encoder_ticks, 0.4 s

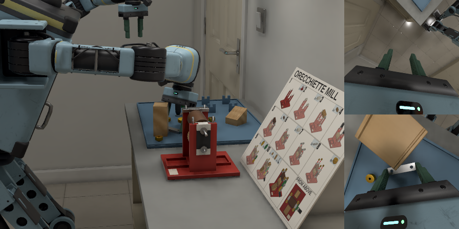R joints 112 18 -99 84 -83 98 -155, 478 -110 25, -26 -23 -94, -66 75 0, 72. L joints 148 76 -96 115 -72 110 -22, 384 401 255, 0 0 -100, -89 -45 -1, 47. Torso joints 423. Base. Camera 279 -1715 543, 12 95 -28, 99 -12 -1
3323,2254,921,3005,1101,3167,285,72,3730,2918,952,3359,1230,3296,1798,47,423,0,0,2048

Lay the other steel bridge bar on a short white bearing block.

3335,2228,931,2958,1108,3181,268,62,3730,2919,952,3359,1230,3296,1797,47,423,0,0,2048
